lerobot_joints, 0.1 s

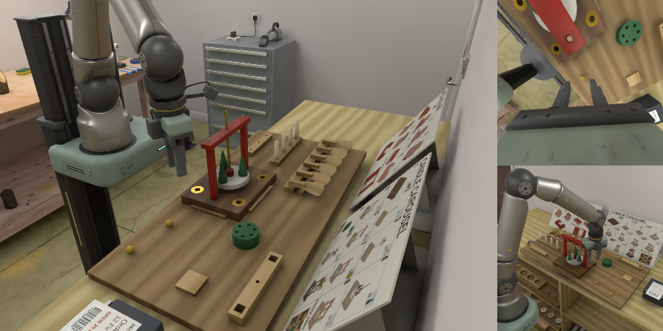R joints 20 14 -3 114 3 52 -85, 443 -164 1010, 0 3 -100, 86 -50 -1, 37. Torso joints 517. Base. Camera 903 -687 1381, -42 77 -48, 88 48 -1
{"j1.pos": 20.3, "j2.pos": 14.4, "j3.pos": -3.0, "j4.pos": 113.9, "j5.pos": 2.9, "j6.pos": 52.4, "j7.pos": -84.7, "grip.pos": 33, "t1.pos": 517.0, "forward.pos": 0.0, "left.pos": 0.0, "turn_left.pos": 0.0}

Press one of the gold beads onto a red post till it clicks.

{"j1.pos": 22.3, "j2.pos": 18.6, "j3.pos": -4.6, "j4.pos": 116.9, "j5.pos": 4.3, "j6.pos": 45.1, "j7.pos": -82.4, "grip.pos": 33, "t1.pos": 517.0, "forward.pos": 0.0, "left.pos": 0.2, "turn_left.pos": 0.0}
